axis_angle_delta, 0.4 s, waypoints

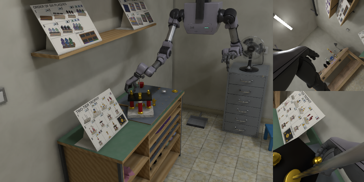R 599 -402 181, 0 1 -100, 58 -82 -1, 21, tips 13 28 124, 22 64 125, 5 65 124, -11 40 62, -27 38 56. L 421 286 427, 76 4 -65, -65 20 -74, 96, tips 15 12 123, 26 -105 124, 5 -106 125, -16 -106 122, -40 -102 103. Base. Camera 2246 535 975, -81 -44 -38, -46 89 -4

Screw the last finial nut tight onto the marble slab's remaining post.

right position: -0.1 0.0 0.0; rotation: -0.01 0.00 1.00 37.1; gripper: 2.1; thumb: 0.1 0.1 0.0; index: 0.0 0.1 0.0; middle: 0.0 0.0 0.0; ring: 0.0 0.0 0.0; little: 0.0 0.0 0.1
left position: 0.0 0.0 0.0; rotation: -0.69 0.42 -0.59 0.1
base: 0.0 0.0 0.0
